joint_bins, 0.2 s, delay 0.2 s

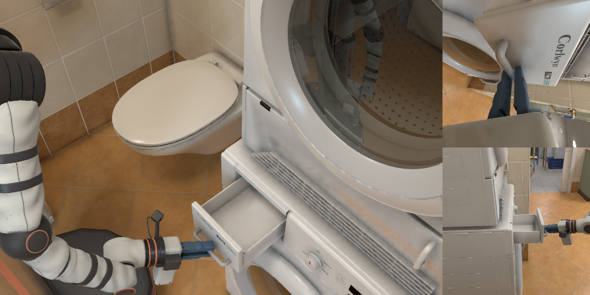R joints -32 25 60 -134 -39 -101, 282 -382 746, 86 -41 -32, 34 0 94, 10. Torso joints 839. Camera -31 -830 1776, 40 49 -77, 76 -65 -2

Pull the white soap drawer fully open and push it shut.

125 128 128 127 125 130 0 128
